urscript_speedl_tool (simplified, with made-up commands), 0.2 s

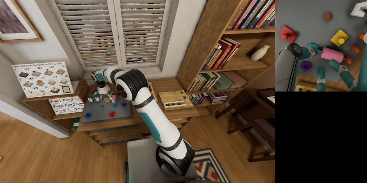R -280 662 527, 1 100 2, 43 -2 90, 33, tips 0 -24 147, 113 -37 129, 15 20 147, -15 20 147, -113 -37 129. Base. Head -8 48. Camera 814, 0 74 67, 100 0 0

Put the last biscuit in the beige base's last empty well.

speedl(in_tool([0.167, -0.133, 0.102, 0.04, -0.01, 0.07]), a=5)
rq_move(202)
set_thumb([0.000, 0.000, 0.000])
set_index([0.000, 0.000, 0.000])
set_middle([0.000, 0.000, 0.000])
set_ring([0.000, 0.000, 0.000])
set_little([0.000, 0.000, 0.000])
set_base([0.000, 0.000, 0.00])
set_head([0.00, 0.00])
